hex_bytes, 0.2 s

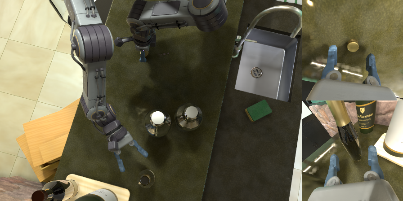R -69 931 17, 50 36 -79, -84 0 -54, 72. L -40 991 433, 0 100 1, 8 -1 100, 72. Base. Camera 1053, -1 97 23, 100 1 0

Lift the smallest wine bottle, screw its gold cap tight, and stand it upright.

7F97F580B8008008000007FC8058057FF8027EB000800800800
